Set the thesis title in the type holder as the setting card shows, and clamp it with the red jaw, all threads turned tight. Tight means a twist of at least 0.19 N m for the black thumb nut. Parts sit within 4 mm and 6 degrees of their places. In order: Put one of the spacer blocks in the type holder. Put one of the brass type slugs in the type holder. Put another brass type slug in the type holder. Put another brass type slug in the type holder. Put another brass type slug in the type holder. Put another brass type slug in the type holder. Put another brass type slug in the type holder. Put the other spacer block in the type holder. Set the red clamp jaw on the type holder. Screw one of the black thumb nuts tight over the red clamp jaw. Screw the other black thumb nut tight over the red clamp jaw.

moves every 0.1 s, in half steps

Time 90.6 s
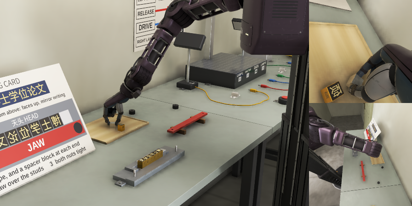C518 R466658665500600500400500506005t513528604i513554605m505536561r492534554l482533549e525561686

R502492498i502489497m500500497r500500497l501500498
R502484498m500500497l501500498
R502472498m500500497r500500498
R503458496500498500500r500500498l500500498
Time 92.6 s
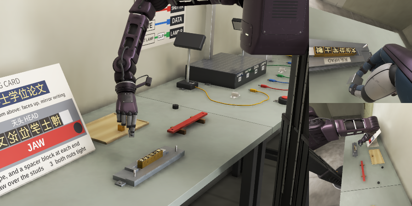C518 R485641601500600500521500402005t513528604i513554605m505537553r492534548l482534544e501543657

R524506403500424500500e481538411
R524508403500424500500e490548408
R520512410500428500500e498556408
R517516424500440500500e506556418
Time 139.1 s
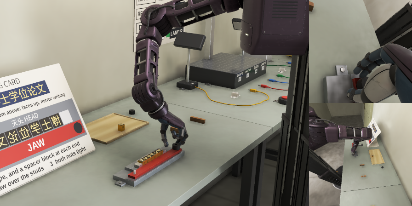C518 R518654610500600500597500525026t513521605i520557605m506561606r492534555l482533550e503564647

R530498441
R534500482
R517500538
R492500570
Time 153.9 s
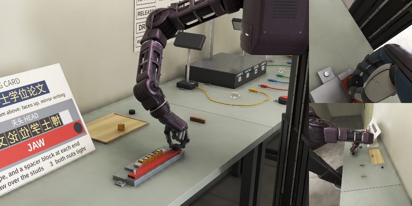C518 R520654608500600500598500482015t512524604i519553605m503551605r492534551l482533546e507567657

R500500498500536500500
R502500498500546500500r500501498l500501498
R501498496500548500500t506532485i498483493m501485492
R501498496500546500500t508531486i498485494m501486493r500501498
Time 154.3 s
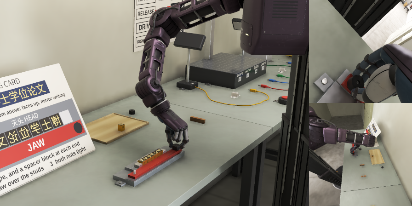C518 R520654608500600500588500453014t507525604i520551605m502551605r492535548l482534544e510567663

R501498496500546500500t510529487i498486494m502486493l500501499
R499498496500548502500t512528488i498488495r500501499
R499498496500548502500t513527489m501486493
R500498498500548500500t514525490i498490496m499486494r500501499
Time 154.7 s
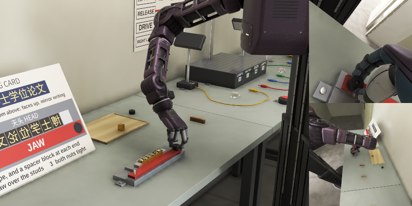C518 R520654608500600500572500430014t504525603i520550604m506553605r492535547l482535543e514567670

R498500498500548500500t515524491m498487494
R498500498500548500500t517523492i498491497m499487494e511488525
R500498500500544502500t518522492m500489495
R505498503500528500500t517520493i497488496m500493497
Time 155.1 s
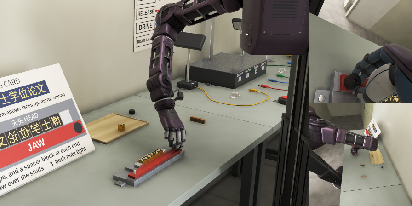C518 R519654607500600500543500410011t507527603i521553605m505548604r492536547l482535543e516565674

R509498504500512500500t516518494m500495498
Rt507518494i498490497m500494498
Rt507517495i498489497
Rt507515495i498490497
Rt508512497i498492498m500497499r500500501
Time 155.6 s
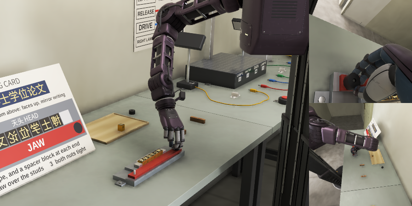C518 R519654607499600499540500408009t506529603i520553606m505547604r492536547l482535543e516565675

Rt507502499i499498499m500504500r500499503l500500501
Rt507492501i500506499m500512501r500498507l500499504
Rt507489501i500508499m501514501r500499505l501498507
Rt508489501i500508500m501512501
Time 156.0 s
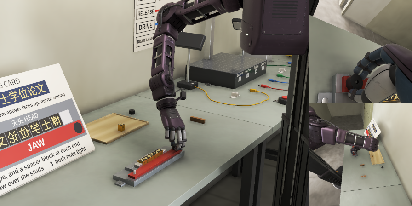C518 R520654607500600500540500408024t510521604i520558605m505557605r492534553l482533547e517565675

Rm500505501r500500502
R500502498t501498500i500501500l500500501
Rt499500500r500500502
Rt499501500r500500501
hold
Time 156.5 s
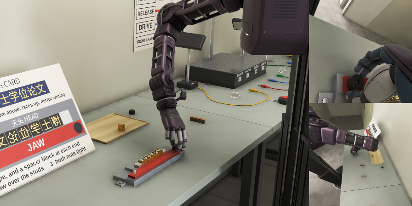C518 R520654608500600500540500408033t513516604i520562605m505562605r492534555l482533550e517565675

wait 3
R500500498
hold
hold
R500498500
hold
hold
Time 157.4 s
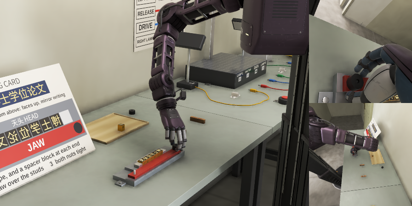C518 R520654608500600500540500409033t513516604i520562605m505562605r492534555l482533550e517565675

R500500498500468500500
R500500498500432500500
R500498498500406498500
R500498498500396498500
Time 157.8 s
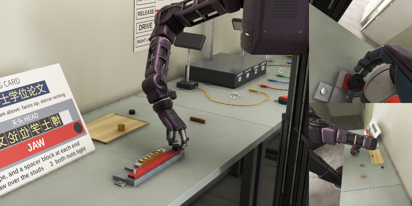C518 R520654608500600500572500431033t513516604i520562605m505562605r492534555l482533550e514567670

R501498496500398500500
R501500496502414500500t500504500i500496500m500496499
R502500498502448500500t500508499i499497500
R502498498502478500500t500504500i500497500m500495500
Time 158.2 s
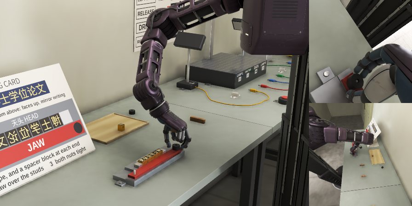C518 R520654608501600500598499482027t513520604i520559605m505559605r492534555l482533550e508568657

Rt500508500i500496500m500496500
Rt500502501m500496501
R502500498t500498500i500496500m500495500
Ri500496500m501500500
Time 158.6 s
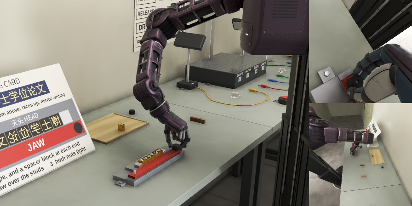C518 R520654608500600500599500484021t512522605i520556605m505555606r492534555l482533550e507567657

Rt501510497i499497499m500497498
Rt502524492i498491497m499490495r500500498l500500498
Rt503532487i498487495m499486493
Rt503524491i498489496m500489495r500500498l501500498
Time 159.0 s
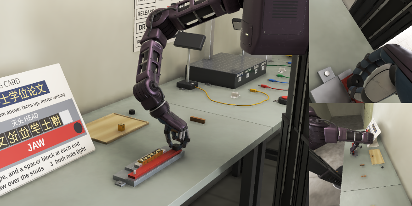C518 R520654608500600500599500484017t512525604i520554605m505554604r492534554l482533548e507567657

Rr500500498l501501498
Ri498489496r500500498
Rr500500498l500500498
R502500498500504500500
R502500498500518500500t502525490i499488496m499488495r500500498l500500498
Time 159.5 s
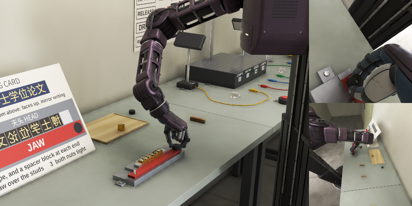C518 R520654608500600500598500482017t513525604i520554605m505554604r492534551l482533546e507567657

R502500498500534500500t503527489i498487496m499487495r500500498
R502500498500544500500t504530487i498485495m499486494r500500498l500501498
R502500498500548500500t506533484i497484494m500485493r500501498
R503500496500548500500m500484492
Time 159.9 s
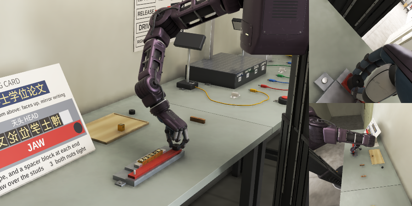C518 R520654608501600500588500453015t507526603i520553604m506554605r492535548l482534544e510568663

R503500496500548502500t510532484l500501499
R501498496500546502500r499501499
R501498496500548500500t514533484i498487495
R499498496500548500500e513492527
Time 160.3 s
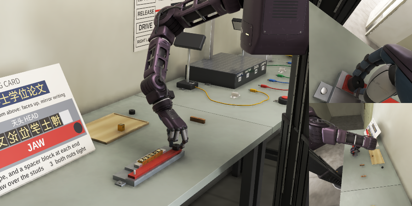C518 R521654608501600500568500427013t503526603i519551604m507554605r491536547l482535543e514567670

R499498496500548500500t517531486i498489496
R497498495500548502500t520529487i498491496m497485493r500501500
R497498495500544502500t522527488i498492497
R497498495500530502500t524525489i498493497m497486493
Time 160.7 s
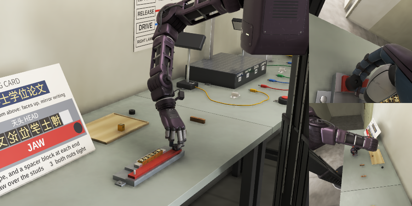C518 R519654607500600500543500410011t505528603i520553605m506550603r491536547l482535543e516565674

Rt521523490i498490496m498490495
Rt508521492i499491497m499495498
R513498505500500498500t507524491i498487496m500496500
hold
